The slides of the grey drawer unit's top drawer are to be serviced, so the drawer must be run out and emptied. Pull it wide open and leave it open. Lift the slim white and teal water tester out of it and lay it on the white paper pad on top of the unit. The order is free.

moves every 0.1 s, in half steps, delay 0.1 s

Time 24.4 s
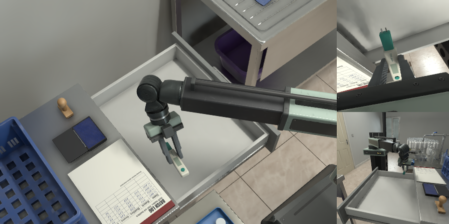C559 R491829401525584452588500547027e499774429

R500468500e504464494
hold
hold
hold
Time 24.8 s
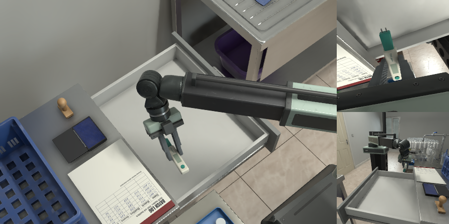C559 R491824401524585454588500547027e500767428

hold
hold
R498490496494500496500
R491480488486502493500
R475466475477506489500
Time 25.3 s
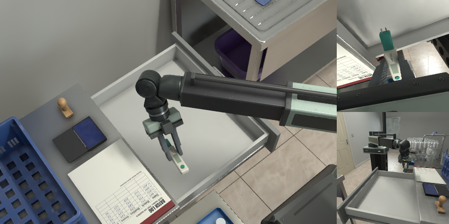C559 R490823400526583451588500547027e499767428

R458458460473508487500
R437460447475512489500
R423466438482514493500
R417482434490516496500
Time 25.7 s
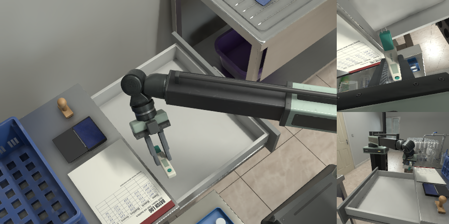C559 R480815391528572437591500540027e488767430

R415496436498518500500
R417516440508518504500
R421532446518516507500
R434544457528512509500
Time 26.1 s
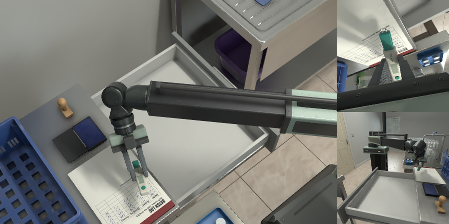C559 R462816377521573435595500530027e475767421

R448548468533510510500
R463548480535508512500
R476542491535506510500
R486532499528502507500
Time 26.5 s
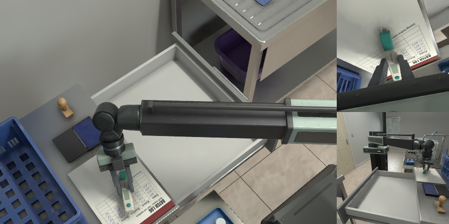C559 R452826371511587452597500523027e470767405

R492520500520500505500
R496510502512500503500
hold
hold
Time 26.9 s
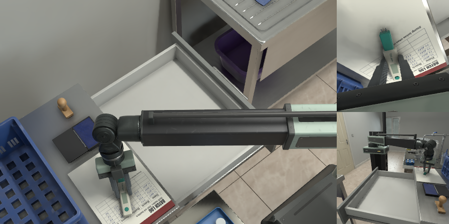C559 R451829371508593464597500523027e470767397

hold
R502500500500500500528
hold
hold
hold
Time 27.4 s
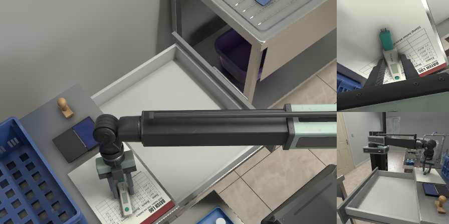C559 R451829371508593464597500523053e471767396

hold
hold
R500496500496500498500
R500488500488500499500
R500478500478500495506
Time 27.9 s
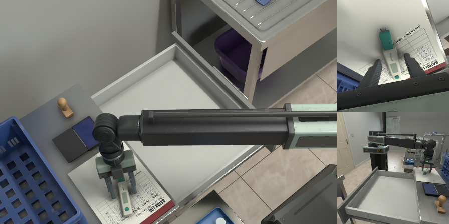C559 R451829371509592462597500523055e470767397

R500466504470500493500
R513456513464500492517
R535448526462500492500
R556442541462500492512
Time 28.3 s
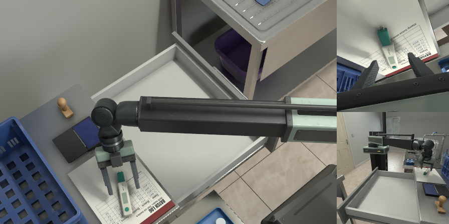C559 R453822373513581443597501523072e469767408

R568438551462500492500
R566442549468500492506
R552452538474500493500
R531468525484500495500
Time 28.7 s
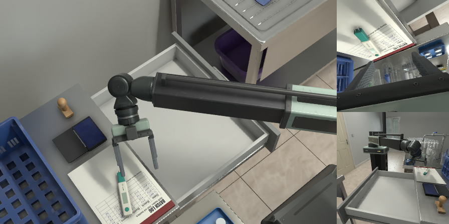C559 R466810383516564425598501522090e479767428

R515484511
R504494502498498498500
hold
hold
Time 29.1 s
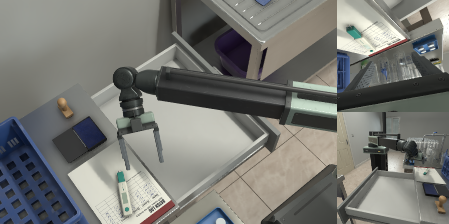C559 R469807385518559421597500522090e482767434

hold
hold
hold
R500500500
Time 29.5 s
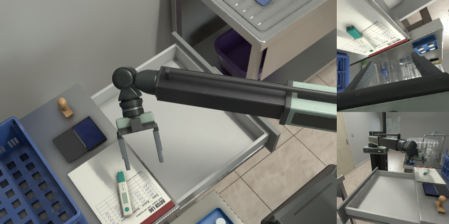C559 R469807385518559422597500523090e482767434

hold
hold
hold
hold
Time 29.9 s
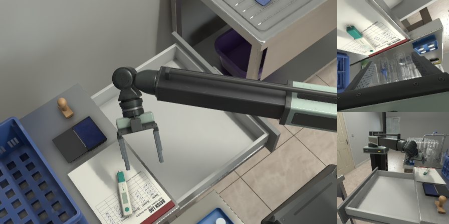C559 R469807385518559422597500523090e482767434

done
